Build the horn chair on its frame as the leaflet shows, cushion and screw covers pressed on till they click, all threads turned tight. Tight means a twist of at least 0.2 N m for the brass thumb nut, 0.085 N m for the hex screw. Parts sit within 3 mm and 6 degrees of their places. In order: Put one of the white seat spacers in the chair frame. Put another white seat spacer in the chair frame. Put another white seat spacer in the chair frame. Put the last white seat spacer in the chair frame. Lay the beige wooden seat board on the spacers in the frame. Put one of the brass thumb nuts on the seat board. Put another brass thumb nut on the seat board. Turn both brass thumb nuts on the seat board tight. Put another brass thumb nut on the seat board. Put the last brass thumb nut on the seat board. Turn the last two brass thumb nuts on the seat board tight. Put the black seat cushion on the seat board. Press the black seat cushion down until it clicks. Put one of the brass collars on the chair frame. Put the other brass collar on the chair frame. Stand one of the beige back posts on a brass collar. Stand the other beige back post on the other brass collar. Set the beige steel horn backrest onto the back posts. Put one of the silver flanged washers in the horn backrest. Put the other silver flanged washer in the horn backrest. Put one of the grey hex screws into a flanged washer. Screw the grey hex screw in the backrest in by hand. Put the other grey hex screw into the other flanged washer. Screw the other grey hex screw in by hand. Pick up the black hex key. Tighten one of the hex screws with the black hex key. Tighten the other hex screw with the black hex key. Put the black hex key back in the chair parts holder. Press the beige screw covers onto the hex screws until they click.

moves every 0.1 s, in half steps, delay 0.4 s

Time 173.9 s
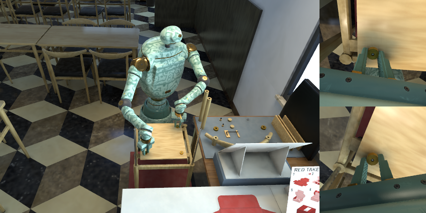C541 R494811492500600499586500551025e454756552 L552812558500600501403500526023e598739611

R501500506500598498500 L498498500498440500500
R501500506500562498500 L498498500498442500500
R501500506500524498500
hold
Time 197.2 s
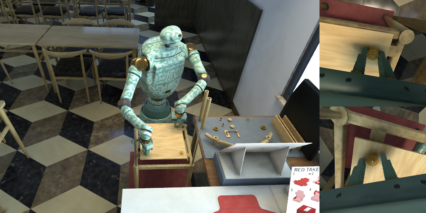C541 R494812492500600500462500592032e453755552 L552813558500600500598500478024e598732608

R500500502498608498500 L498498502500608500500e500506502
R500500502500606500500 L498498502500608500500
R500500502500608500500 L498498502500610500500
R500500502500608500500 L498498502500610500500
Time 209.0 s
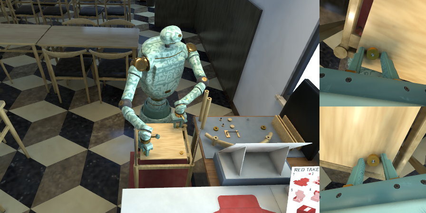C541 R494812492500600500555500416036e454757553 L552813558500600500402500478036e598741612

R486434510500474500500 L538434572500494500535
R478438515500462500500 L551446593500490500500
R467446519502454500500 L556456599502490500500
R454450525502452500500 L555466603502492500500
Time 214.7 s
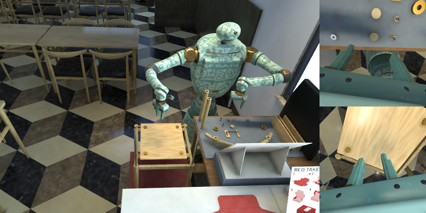C541 R516763534500600500566500425036e498712604 L659769574500600499401500514080e729698581

R500454500e502452500 L500456500e499452510
R500458502e502456500 L502456502e499454510
R500460502e502458500 L502458500e499456510
R500462500e504458501 L500462500502500500500e499458508
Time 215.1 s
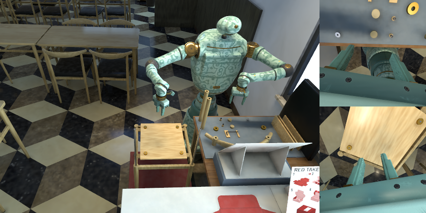C541 R516754534501600500566500425036e498702604 L659760574500600499401500514080e729688583

R502460500e504456499 L500460500e497456508
R502462500e504454501 L500462500e497458508
R500470500e504456501 L500470502e497464508
R500482500e502470498 L500482502
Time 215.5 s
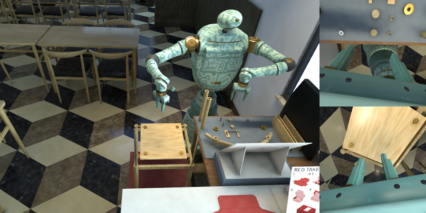C541 R516745534500600500566500425036e499693604 L659751574500600499401500514080e729678585

hold
hold
hold
hold
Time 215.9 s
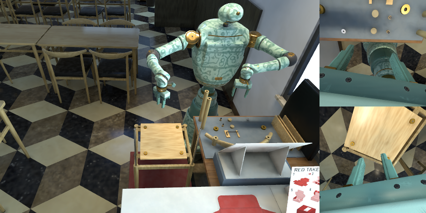C541 R516738534501600500566500425036e500684604 L659744574500600500401500514080e728670587

hold
L526486492
L555470482
L580456476500498500500
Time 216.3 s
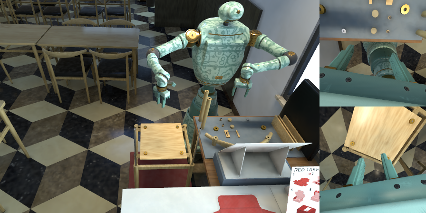C541 R516738534501600500566500425036e499684604 L659743574500600500401500514080e728670587

L593450472
R500498502 L598448470500498500500
L600448468
L600446468500498498500
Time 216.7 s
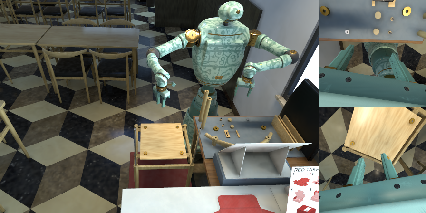C541 R516738534501600500566500425036e499684604 L667739572500600500401500514080e737667592

L600446466500496498500
L602448467
L602448467500496500500
L602448469
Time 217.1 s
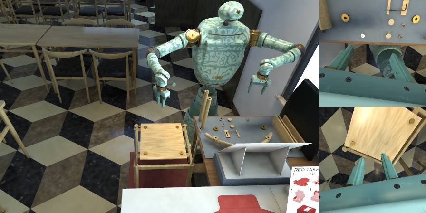C541 R516738534501600500566499425036e499684605 L688728565499600500401499513080e749662606

L602450469500496498500
L602450467500496498500
L600450466500494498500
L602452467500494498500
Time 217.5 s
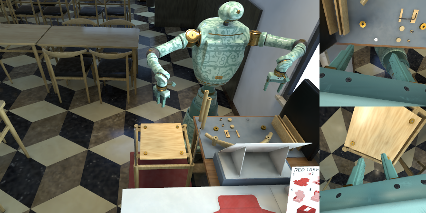C541 R516738534501600500566499425036e499684605 L710717557499600500401499510080e755659615

L602454467500494498500
L602454465500492498500e488480486
L602458465498490498500
L604462465498490498500
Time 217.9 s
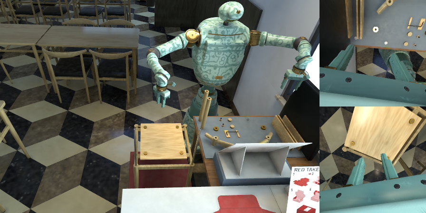C541 R516738534501600500566500425036e499684605 L732706550499600500400499507080e756657618

L600470466500490498500
L581490472500490498500
R500500500502500500500 L556508480499492496500
L530510490499496496500
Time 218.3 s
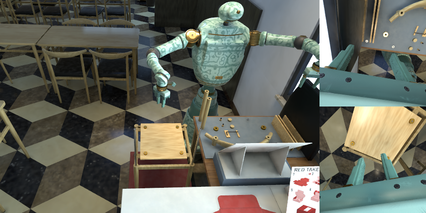C541 R516738534500600500566500425036e499684605 L754697542499600500400499501080e753653613

hold
hold
hold
hold
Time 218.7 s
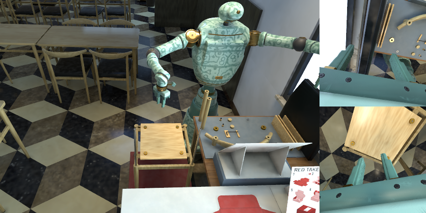C541 R516738534500600501566500425036e500684604 L770695537499600500400499495080e747653604

hold
L500500500
L498500500
hold
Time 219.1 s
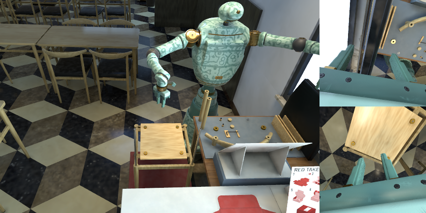C541 R516738534500600501566500425036e500684604 L770696537500600500400500495080e747654604

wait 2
L500524502
L500548502
L500558502
L500556502
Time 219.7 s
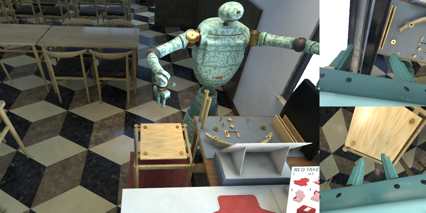C541 R516738534500600501566500425036e500684604 L770696537500600500400500495080e747654604

L500556502
L500554502e506516503
L500550500
L500542500
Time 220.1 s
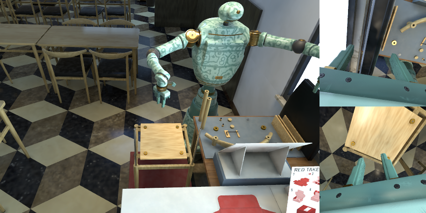C541 R516738534500600501566500425036e500684604 L770706537500600500400500495080e749659606

L500526502
L500508500500500500460
L500500500500500500460
L498498502500500500460
